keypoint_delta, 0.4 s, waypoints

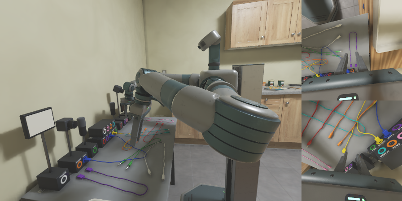R -203 364 1162, -12 96 25, -94 -3 -34, 36. L -82 279 557, -26 96 8, -27 1 -96, 31. Base. Camera 1301, -1 20 98, 100 6 0

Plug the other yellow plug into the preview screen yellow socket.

R509582550530497491523501526 L500500500 B500500500
